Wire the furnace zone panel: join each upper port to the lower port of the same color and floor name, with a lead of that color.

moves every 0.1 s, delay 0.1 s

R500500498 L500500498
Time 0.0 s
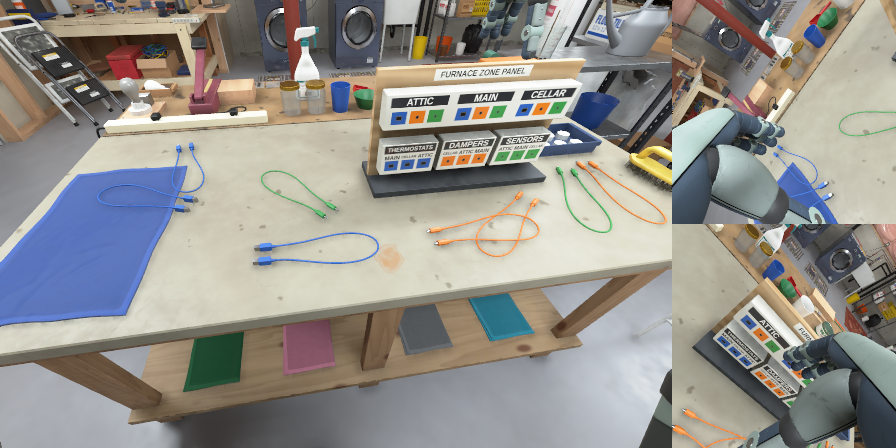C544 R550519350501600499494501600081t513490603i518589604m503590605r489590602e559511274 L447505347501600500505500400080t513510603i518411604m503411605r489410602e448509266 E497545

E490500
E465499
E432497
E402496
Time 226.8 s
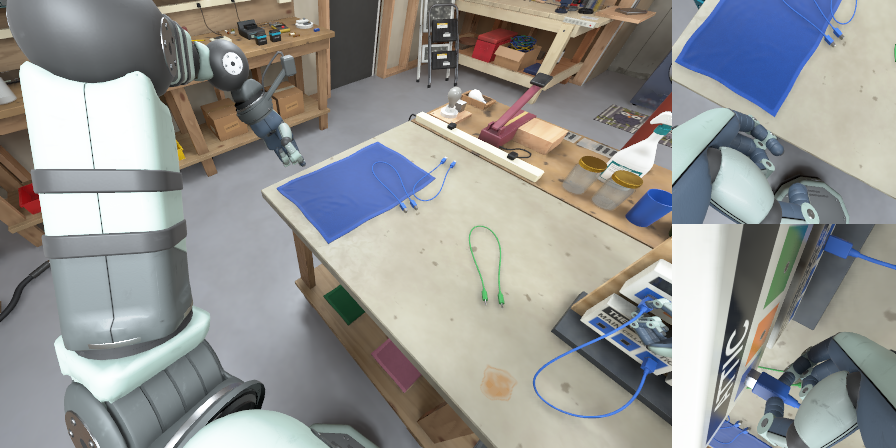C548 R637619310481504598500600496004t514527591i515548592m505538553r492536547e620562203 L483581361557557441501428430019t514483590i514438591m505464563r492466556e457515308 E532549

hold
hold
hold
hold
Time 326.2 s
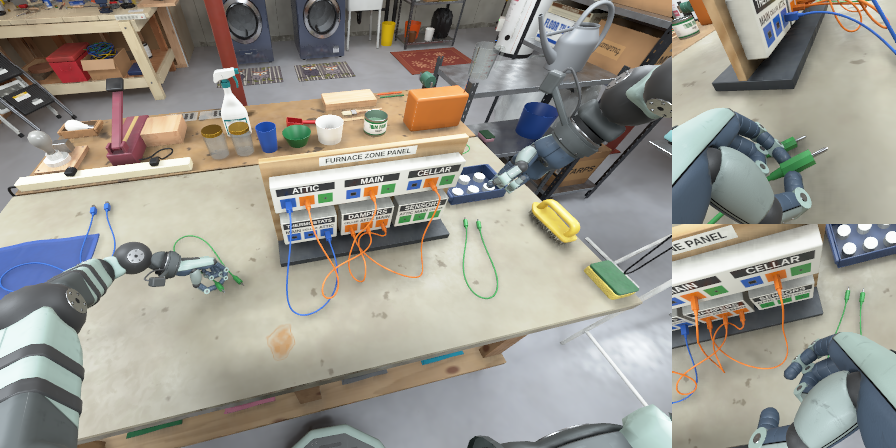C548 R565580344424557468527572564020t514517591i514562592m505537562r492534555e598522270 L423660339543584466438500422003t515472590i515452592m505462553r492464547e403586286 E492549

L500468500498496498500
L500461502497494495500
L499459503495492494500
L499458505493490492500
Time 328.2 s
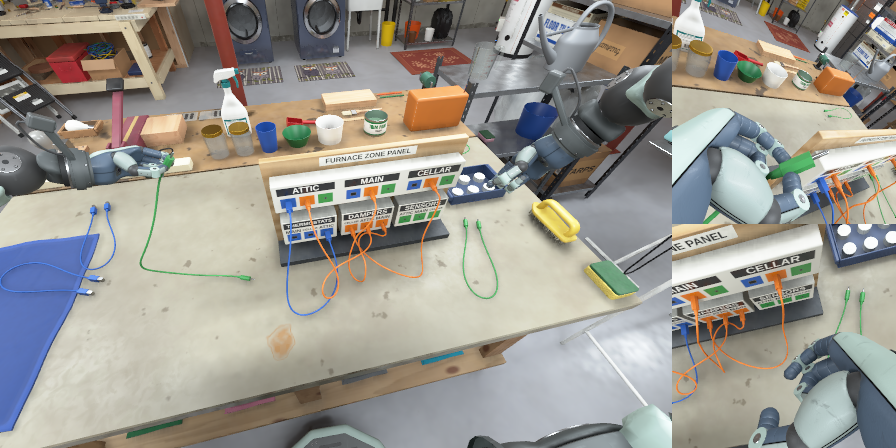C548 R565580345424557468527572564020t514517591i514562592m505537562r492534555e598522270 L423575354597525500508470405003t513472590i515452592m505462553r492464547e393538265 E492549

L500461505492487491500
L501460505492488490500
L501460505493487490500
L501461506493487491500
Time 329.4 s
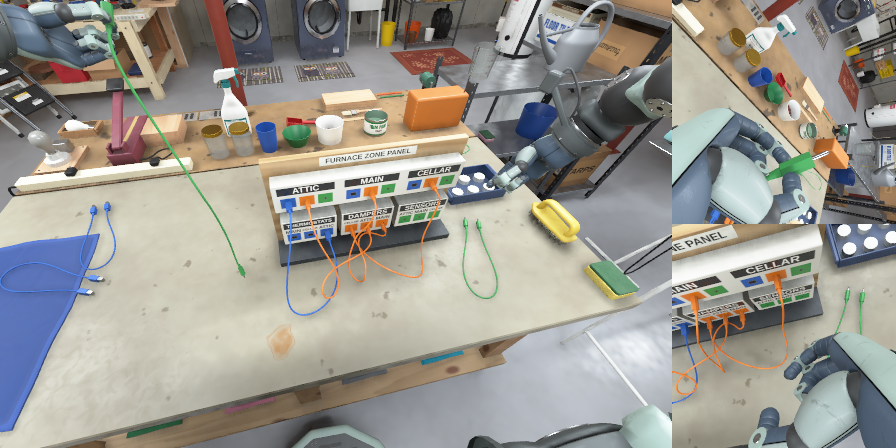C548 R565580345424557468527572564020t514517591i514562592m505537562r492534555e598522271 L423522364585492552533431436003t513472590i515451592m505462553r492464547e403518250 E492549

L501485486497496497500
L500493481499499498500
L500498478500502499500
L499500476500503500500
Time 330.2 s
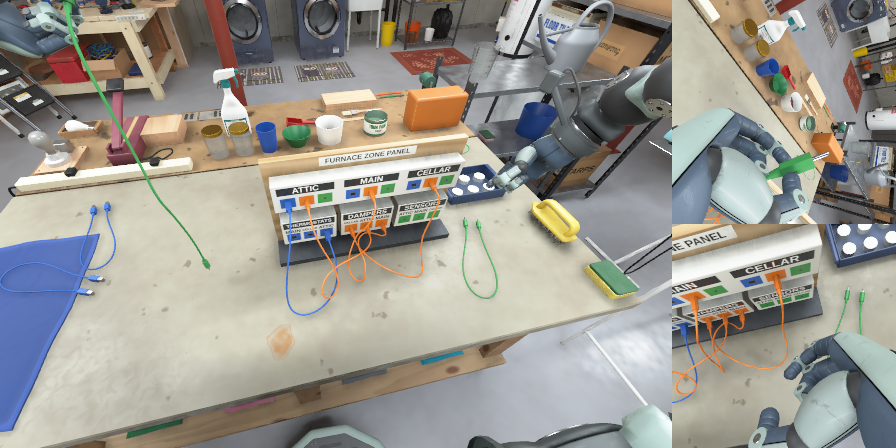C548 R565580345424557468527572564020t514517591i514562592m505537562r492534555e598522271 L424515349583489554530427439002t513472590i515451592m505462553r492464547e396519236 E492549

L499500476499504500500t502494497i501505498e482519493
L500500476499504501500t502496498e485518495
L500499477500504501500t501495498e487516495
L499499479500504500500t501496498e490514495
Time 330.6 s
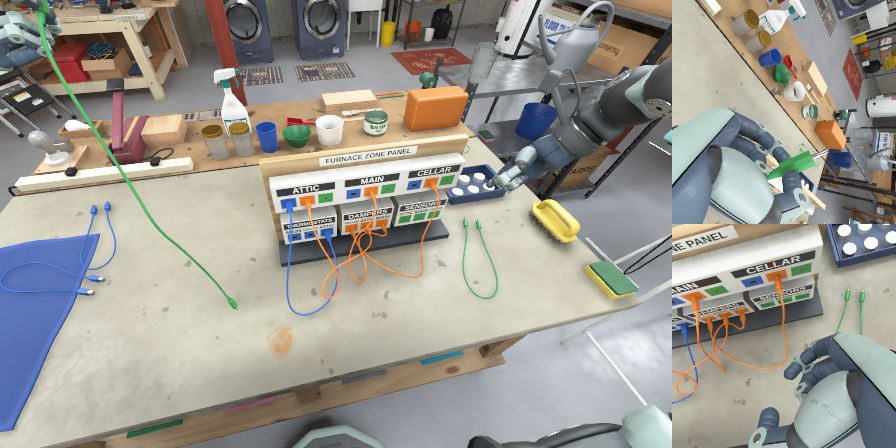C548 R565580345424557468527572564020t514517591i514562592m505537562r492534555e598522271 L424515339587490549527426438002t514472590i515451592m505462553r492464547e387529232 E492549

L499499482500503500500e493511496
L499500486500503500500e495508498
L499500490499503500500e497504500
L498499495499503500500e498502502
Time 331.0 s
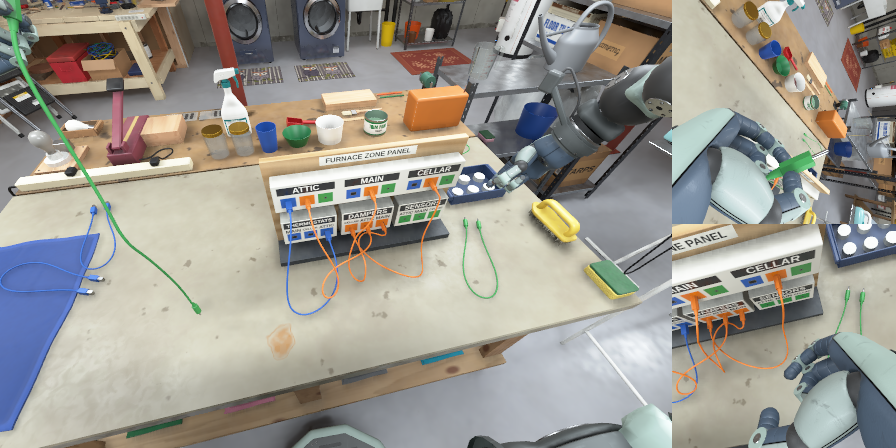C548 R565580345424557468527572564020t514517591i514562592m505537562r492534555e598522271 L423515331589490545523427436003t514472590i515451592m505462553r492464547e384534229 E492549

L498499498500502500500e499502504
hold
hold
hold
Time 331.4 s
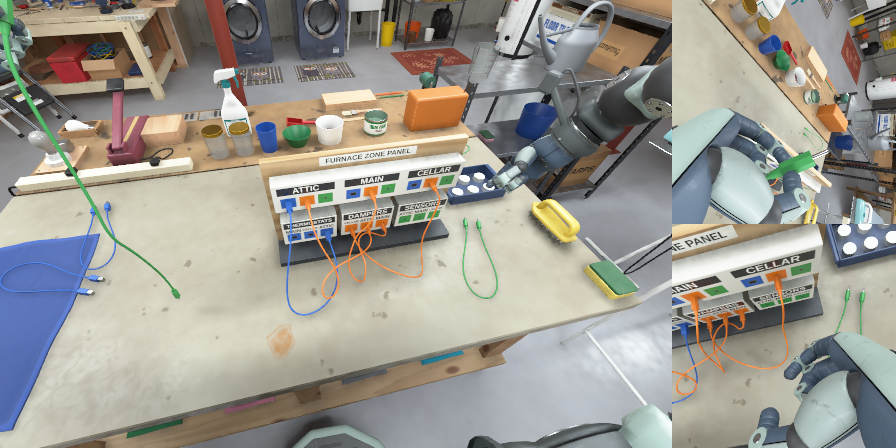C548 R565580345424557468527572564020t514517591i514562592m505537562r492534555e598523271 L423516330590490542521426436003t514472590i515451592m505462553r492464547e383535230 E492549

hold
hold
hold
hold
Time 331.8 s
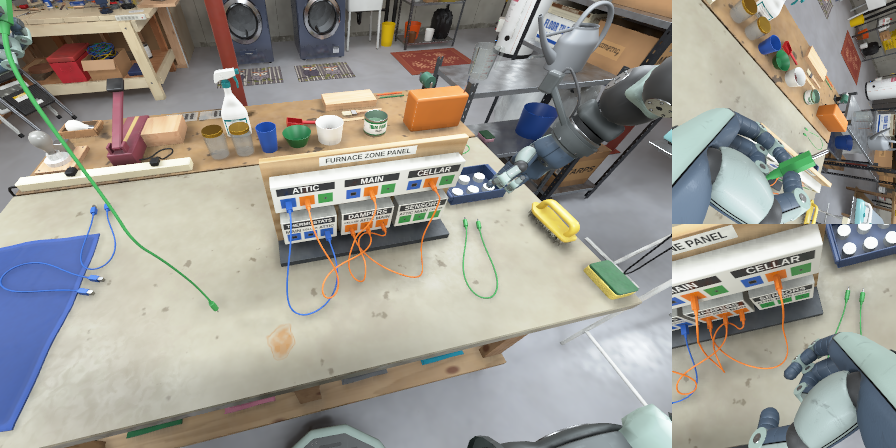C548 R565580345424557468527572564020t514517591i514562592m505537562r492534555e598522271 L423515330590490542521426436003t514472590i515451592m505462553r492464547e383535230 E492549

hold
hold
hold
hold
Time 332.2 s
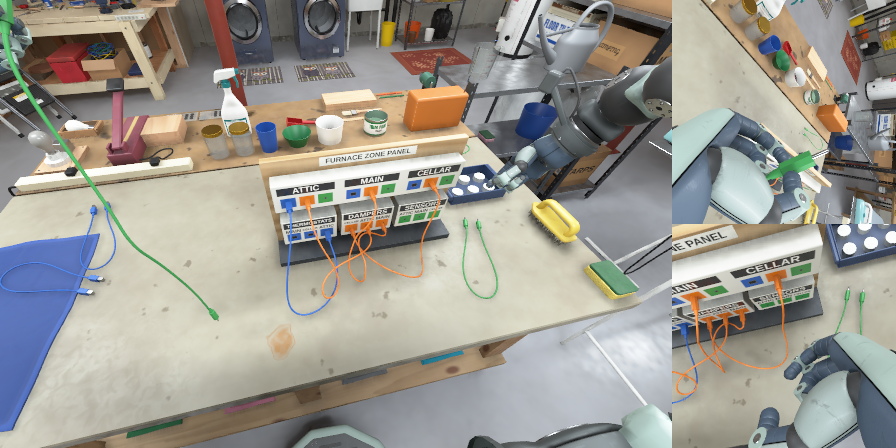C548 R565580345424557468527572564020t514517591i514562592m505537562r492534555e598522271 L423515330590490542521426436003t514472590i515451592m505462553r492464547e383535230 E492549

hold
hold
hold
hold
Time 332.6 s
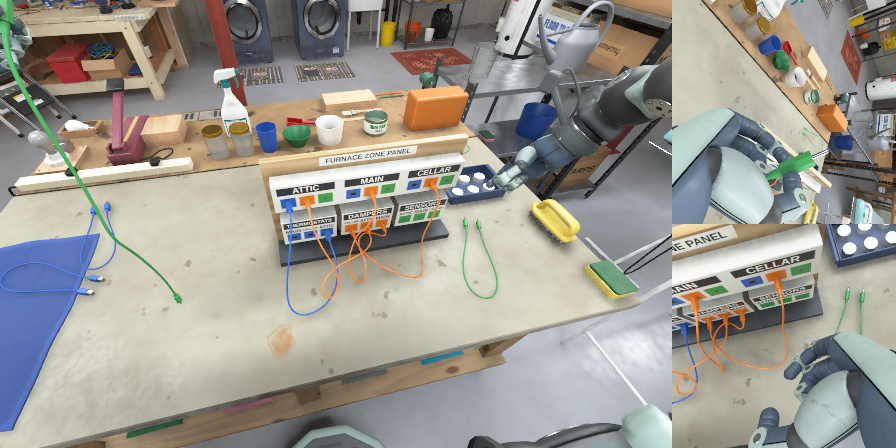C548 R565580345424557468527572564020t514517591i514562592m505537562r492534555e598522271 L423515330590490542521426436003t514472590i515451592m505462553r492464547e383535230 E492549

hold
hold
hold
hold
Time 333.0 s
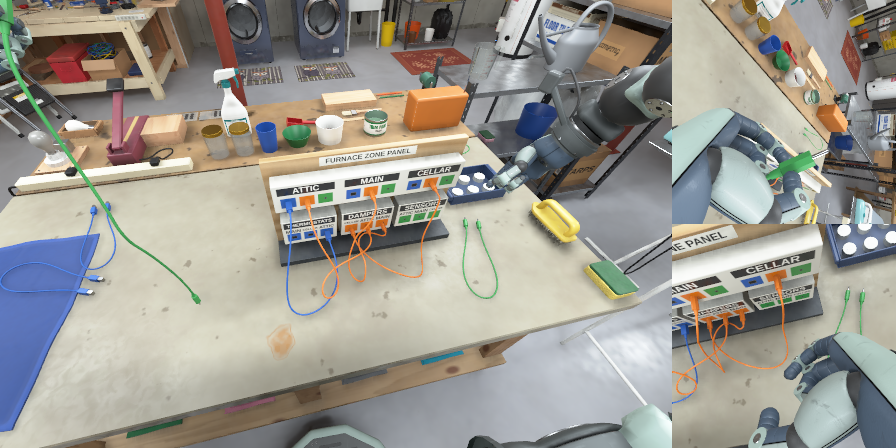C548 R565580345424557468527572564020t514517591i514562592m505537562r492534555e598522271 L423515330590490542521426436003t514472590i515451592m505462553r492464547e383535230 E492549

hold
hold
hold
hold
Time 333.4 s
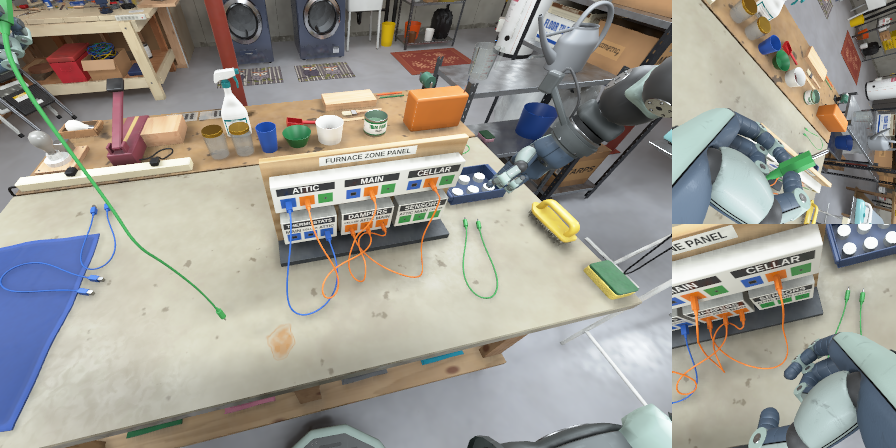C548 R565580345424557468527572564020t514517591i514562592m505537562r492534555e598522271 L423515330590490542521426436003t514472590i515451592m505462553r492464547e383535230 E492549

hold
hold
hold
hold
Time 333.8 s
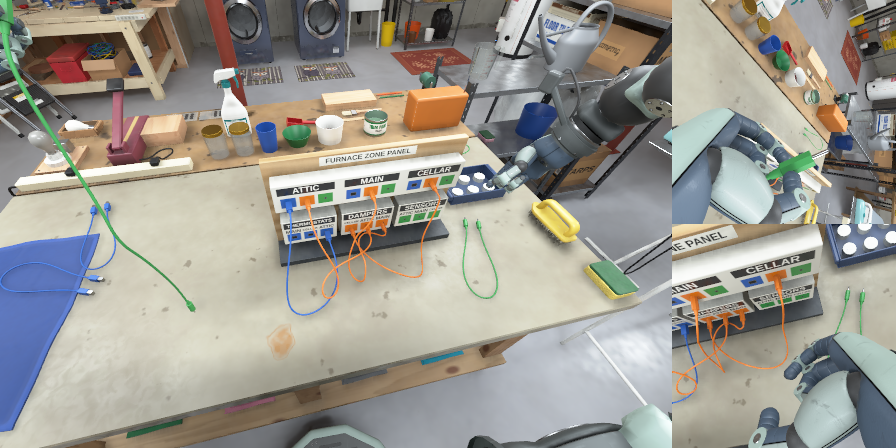C548 R565580345424557468527572564020t514517591i514562592m505537562r492534555e598522271 L423515330590490542521426436003t514472590i515451592m505462553r492464547e383535230 E492549

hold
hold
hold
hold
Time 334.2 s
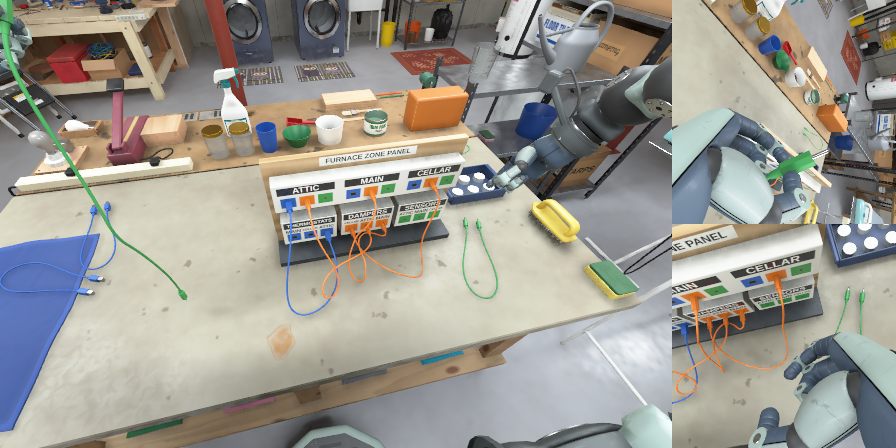C548 R565580345424557468527572564020t514517591i514562592m505537562r492534555e598522271 L423515330590490542521426436003t514472590i515451592m505462553r492464547e383535230 E492549

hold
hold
Lt500496499
B500498500
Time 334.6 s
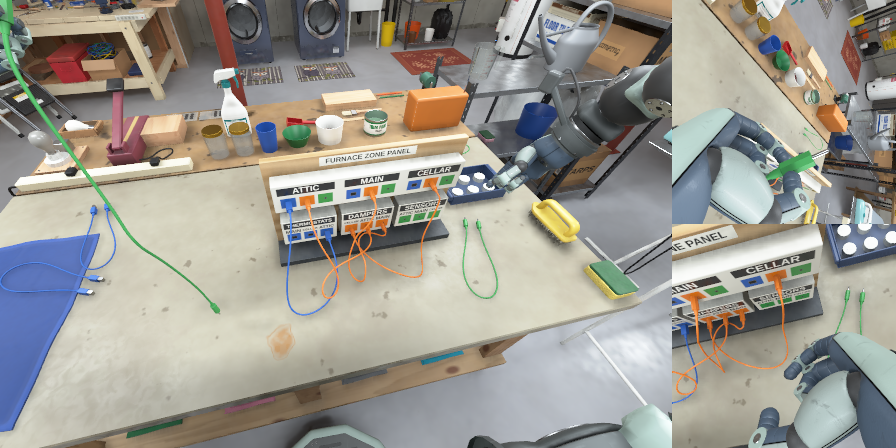C548 R565580345424557468527572564020t514517591i514562592m505537562r492534555e598522271 L423515330590490542521426436003t514472590i515451592m505462553r492464547e383535230 E492549

B500494501
B500488502
B499483503
B499477504
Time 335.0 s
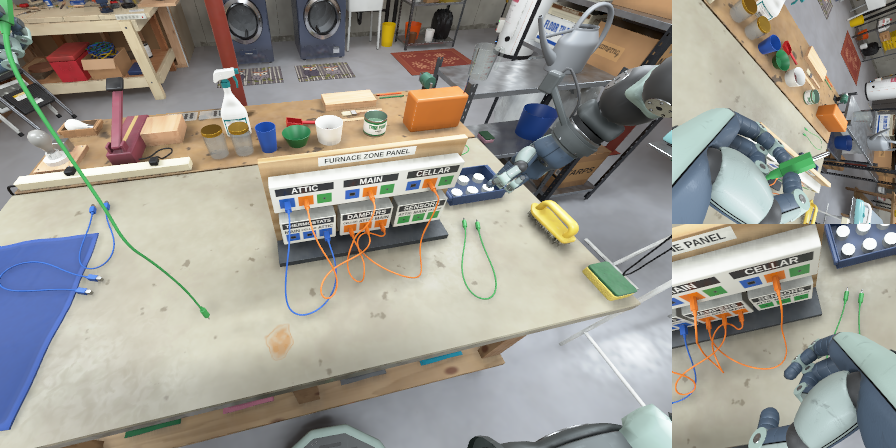C548 R566580345424557468527572564020t514517591i514562592m505537562r492534555e599522271 L423516330590489542521426436003t513472590i515452592m505462553r492464547e384535230 E492549

B499472504
B499467505
B499463506
B499458507
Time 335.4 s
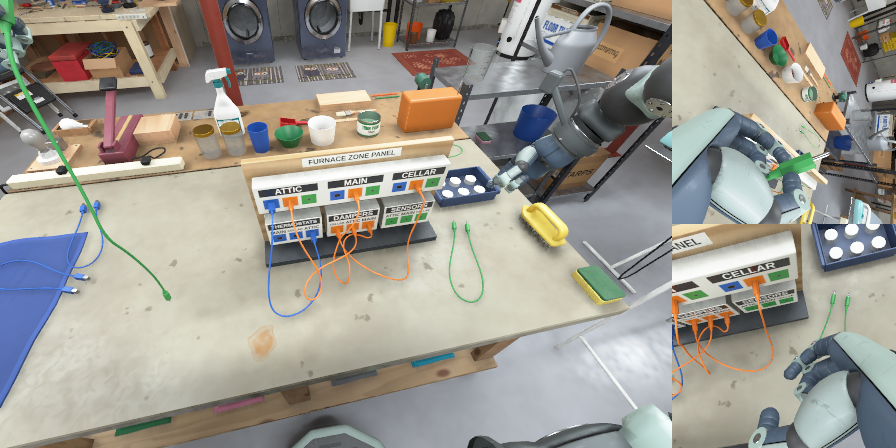C548 R566580345424557468527572564020t514517591i514562592m505537562r492534555e599523271 L423515330590490542521426436003t513472590i515452592m505462553r492464547e384535230 E492549

B498454507
B498450508
B498447509
B499443509
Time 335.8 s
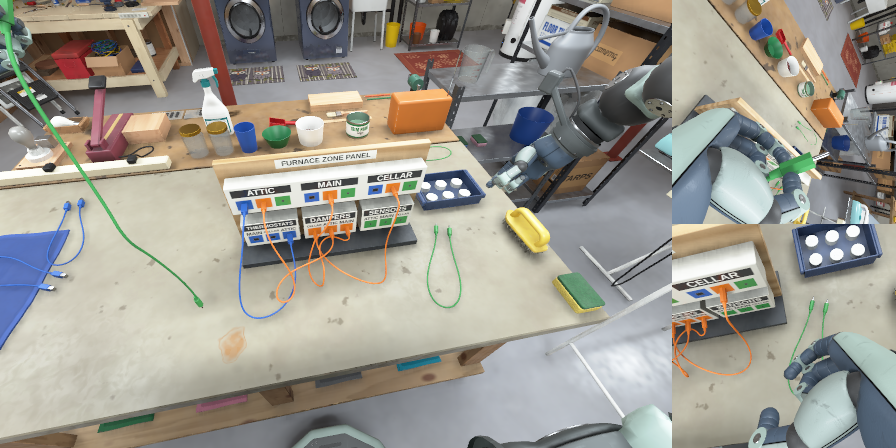C548 R565580345424557468527572564020t514517591i514562592m505537562r492534555e599522271 L423516330590490542521426436003t513472590i515452592m505462553r492464547e384535230 E492549

B498441509
B498438510
B498437510
B499435510
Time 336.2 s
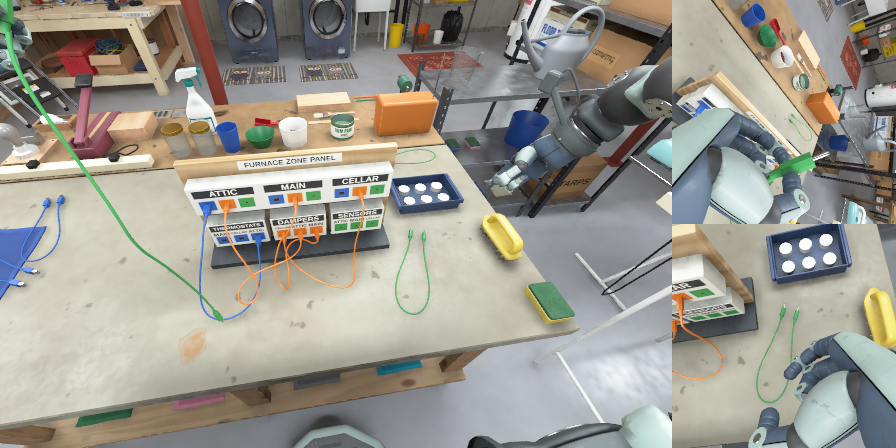C548 R565580345424557468527572564020t514517591i514562592m505537562r492534555e598522271 L423516330590490542521426436003t513472590i515452592m505462553r492464547e383535230 E492549

B498434511
B498433511
B498434511
B498434510
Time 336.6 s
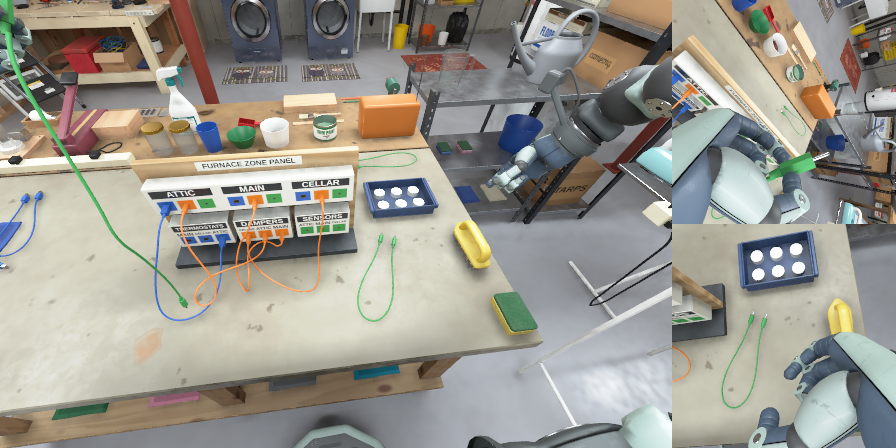C548 R565580345424557468527572564020t514517591i514562592m505537562r492534555e598522271 L423516330590490542521426436003t513472590i515452592m505462553r492464547e383535230 E492549

B498434510
B498436510
B498437510
B498440510
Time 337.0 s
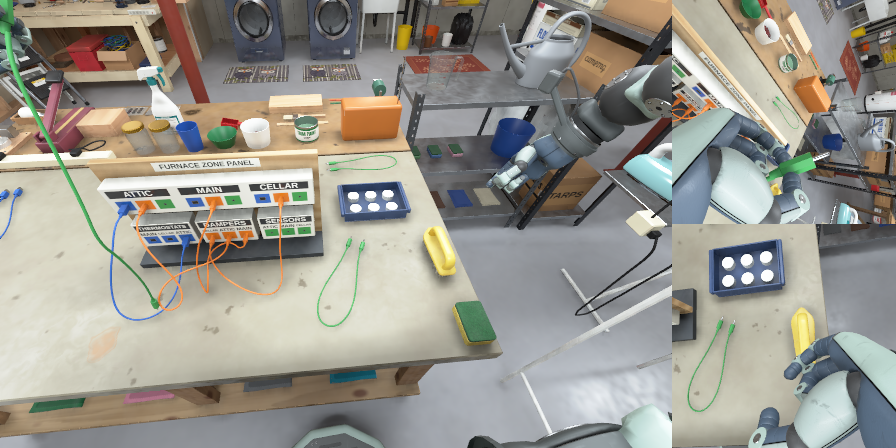C548 R565580345424557468527572564020t514517591i514562592m505537562r492534555e598522271 L423515330590490542521426436003t513472590i515452592m505462553r492464547e383535230 E492549

B499443509
B499446509
B498449508
B498452508
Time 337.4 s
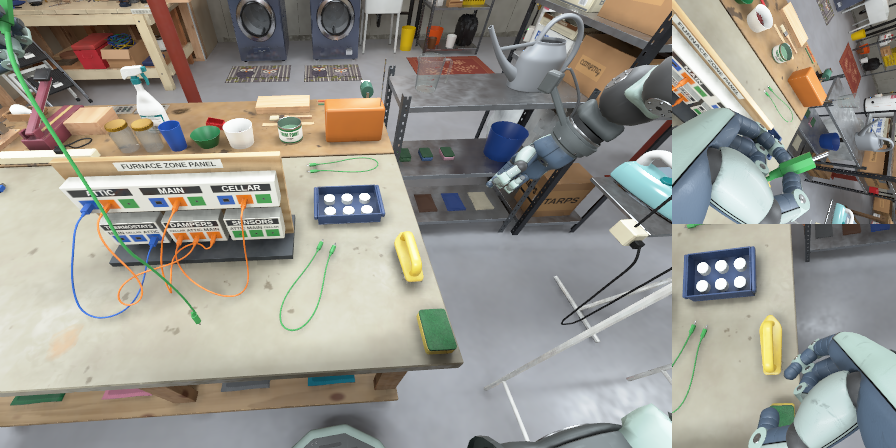C548 R565580345424557468527572564020t514517591i514562592m505537562r492534555e597522271 L423515330590490542522426436003t513472590i515452592m505462553r492464547e382535230 E492549

B499456507
B499461506
B499466505
B499471505
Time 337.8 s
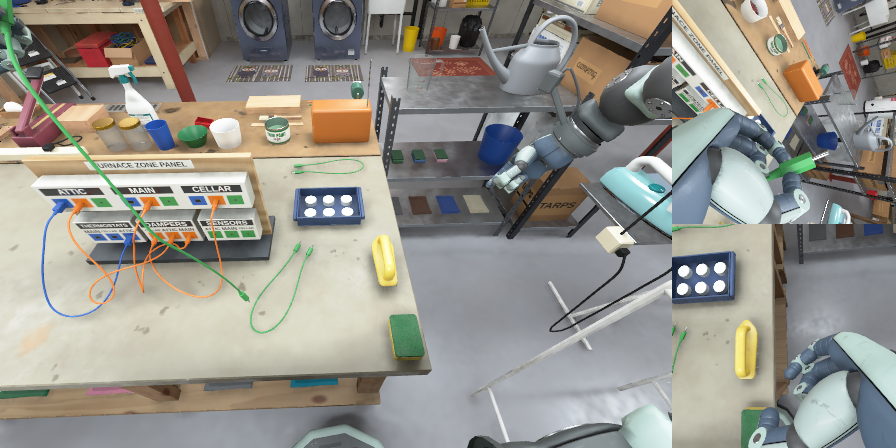C548 R565580345424557468527572564020t514517591i514562592m505537562r492534555e597522271 L423515330590490542522426436003t513472590i515452592m505462553r492464547e382535230 E492549

B499476504
B499481503
B500486502
B500492502
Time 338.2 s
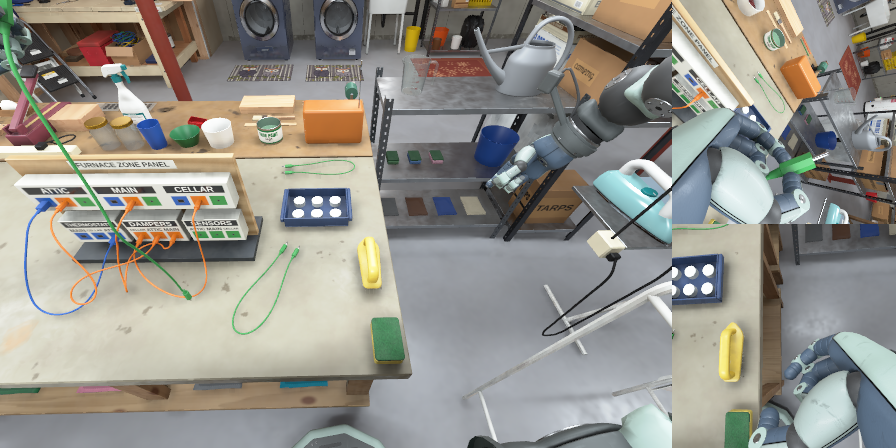C548 R565580345424557468527572564020t514517591i514562592m505537562r492534555e597522271 L422515330590490542522426436003t513472590i515452592m505462553r492464547e382535230 E492549

hold
hold
hold
hold
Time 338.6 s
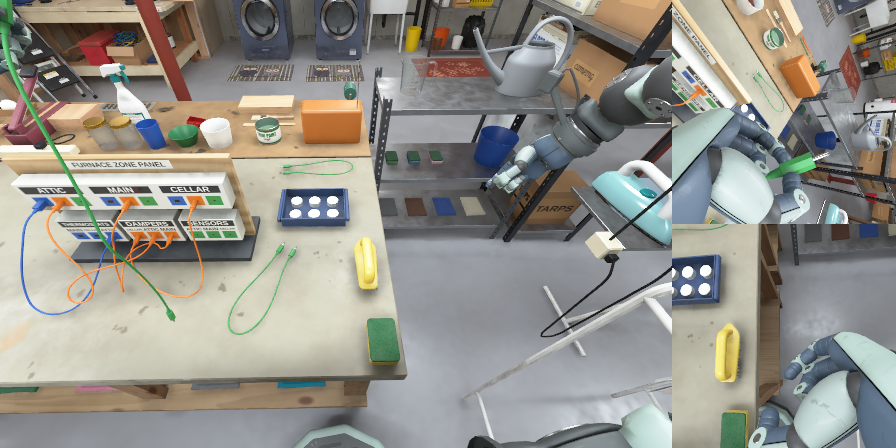C548 R565580345424557468527572564020t514517591i514562592m505537562r492534555e598522271 L422515330590490542521426436003t513472590i515452592m505462553r492464547e383535230 E492549

hold
hold
hold
hold
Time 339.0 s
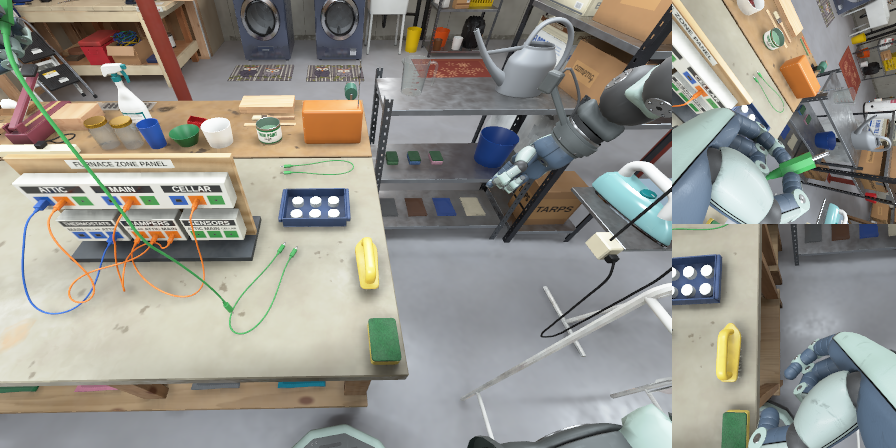C548 R565580345424557468527572564020t514517591i514562592m505537562r492534555e598522271 L423515330590490542521426436003t513472590i515452592m505462553r492464547e383535230 E492549

hold
hold
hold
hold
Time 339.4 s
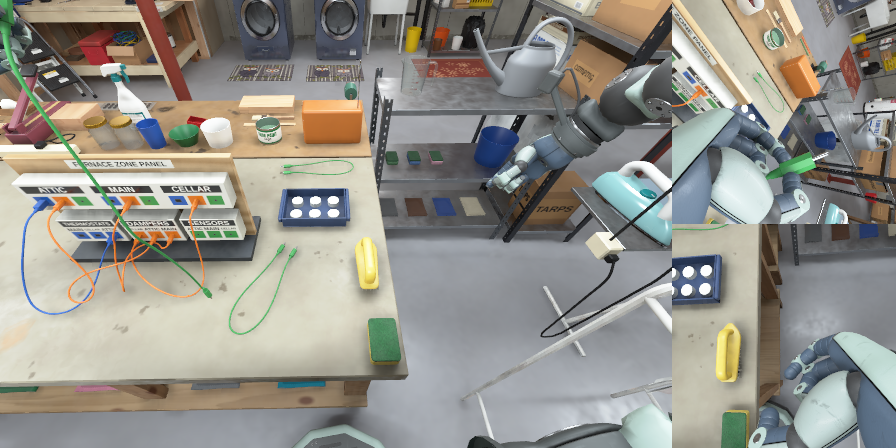C548 R565580345424557468527572564020t514517591i514562592m505537562r492534555e598522271 L423515330590490542521426436003t513472590i515452592m505462553r492464547e383535230 E492549

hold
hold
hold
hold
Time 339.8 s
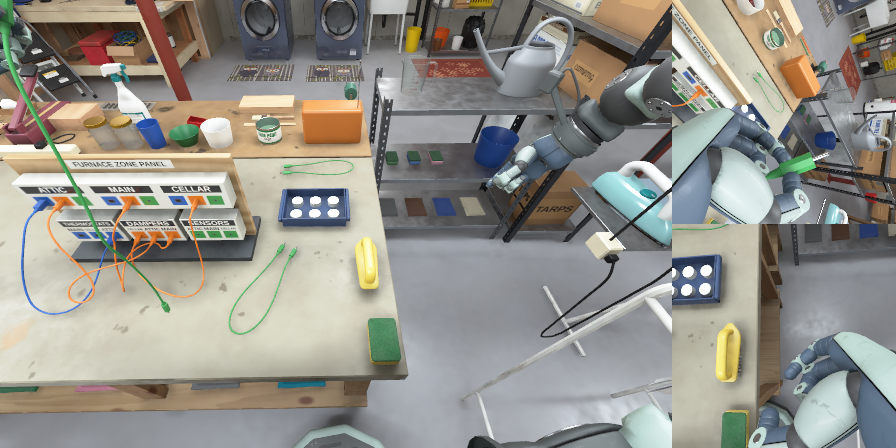C548 R565580345424557468527572564020t514517591i514562592m505537562r492534555e598522271 L423515330590490542521426436003t513472590i515452592m505462553r492464547e383535230 E492549

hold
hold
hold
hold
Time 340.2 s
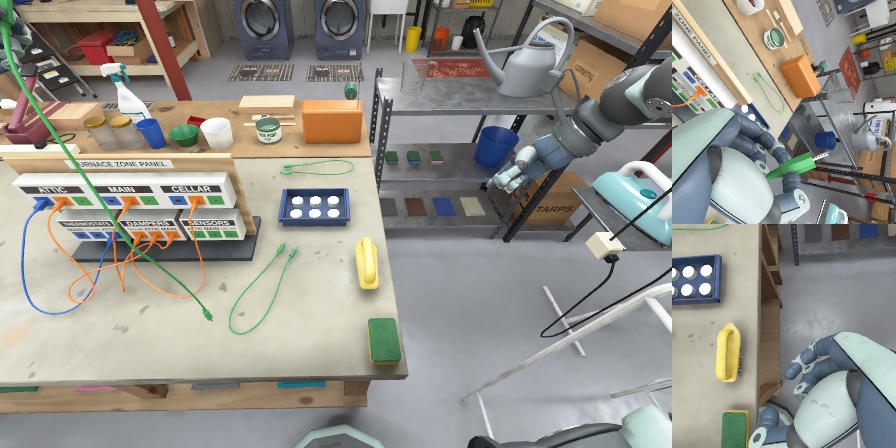C548 R565580345424557468527572564020t514517591i514562592m505537562r492534555e598522271 L423515330590490542521426436003t513472590i515452592m505462553r492464547e383535230 E492549

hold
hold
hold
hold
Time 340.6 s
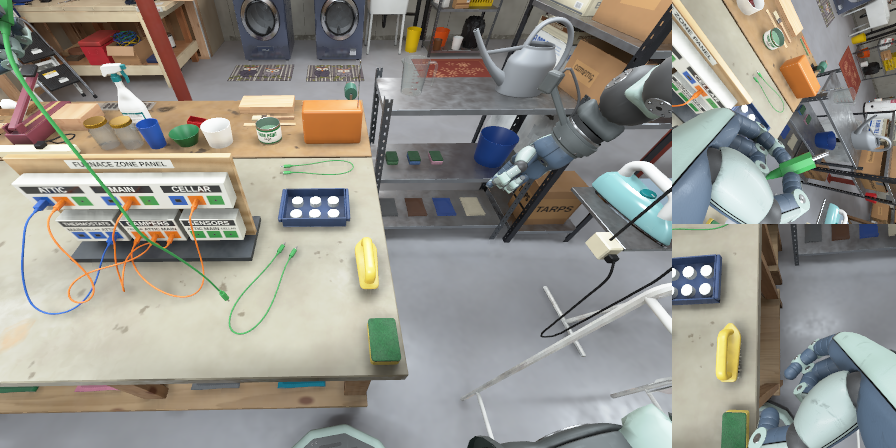C548 R565580345424557468527572564020t514517591i514562592m505537562r492534555e598522271 L423515330590490542521426436003t513472590i515452592m505462553r492464547e383535230 E492549

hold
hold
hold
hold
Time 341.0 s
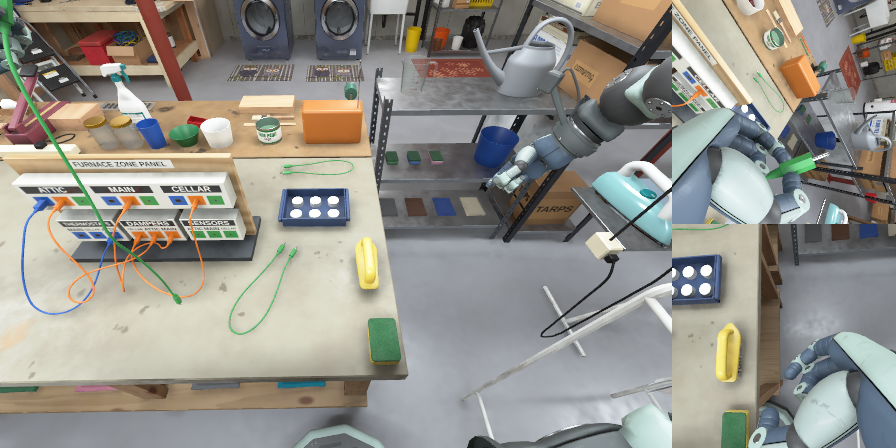C548 R565580345424557468527572564020t514517591i514562592m505537562r492534555e598522271 L423515330590490542521426436003t513472590i515452592m505462553r492464547e383535230 E492549

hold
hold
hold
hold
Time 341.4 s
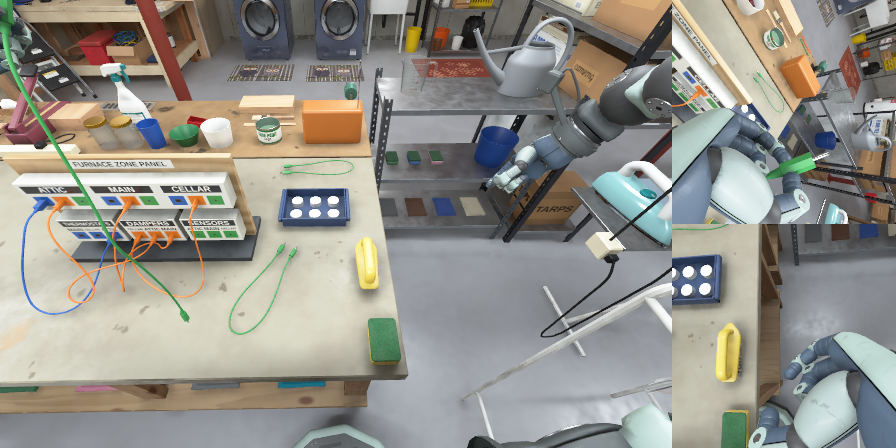C548 R565580345424557468527572564020t514517591i514562592m505537562r492534555e598522271 L423515330590490542521426436003t513472590i515452592m505462553r492464547e383535230 E492549

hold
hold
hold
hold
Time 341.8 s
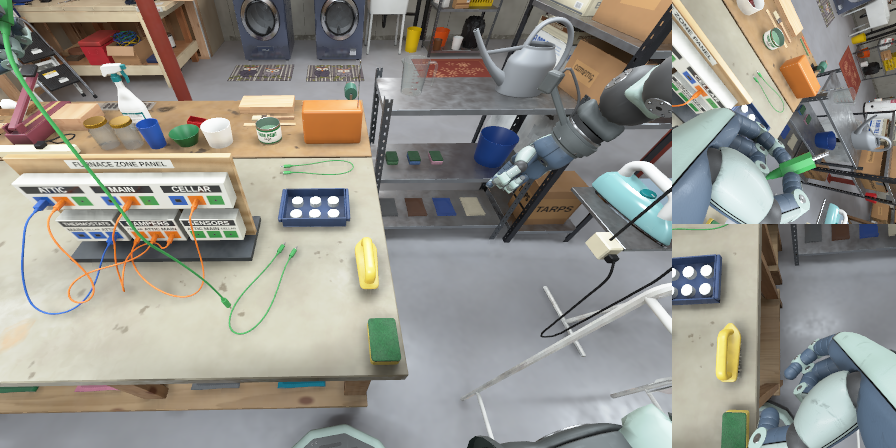C548 R565580345424557468527572564020t514517591i514562592m505537562r492534555e598522271 L423515330590490542521426436003t513472590i515452592m505462553r492464547e383535230 E492549

L499502499499500500500
L497506499497499500500
L495511499495499500500e498504505
L494515499494499500500e497506507
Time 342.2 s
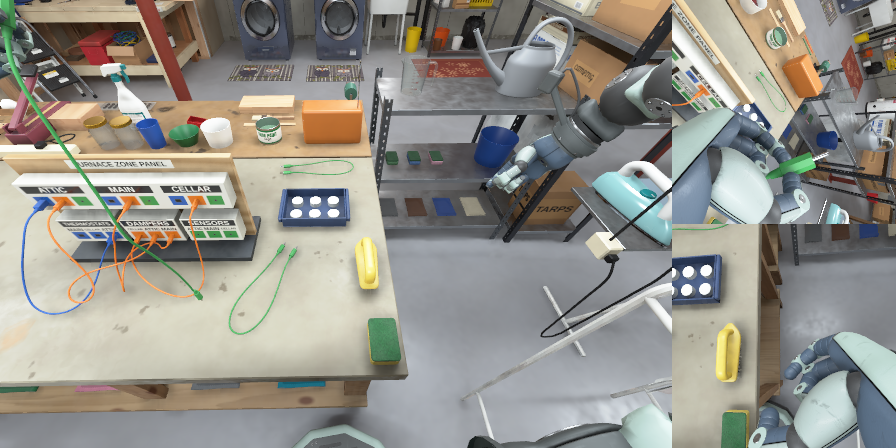C548 R565580345424557468527572564020t514517591i514562592m505537562r492534555e598522271 L422517330590491543522425438003t513472590i515452592m505462553r492464547e383535230 E492549

L494518500493498499500e497507506
L495518499494498500500e496508505
L497517499e495509505
L499514498498500500500e495510504
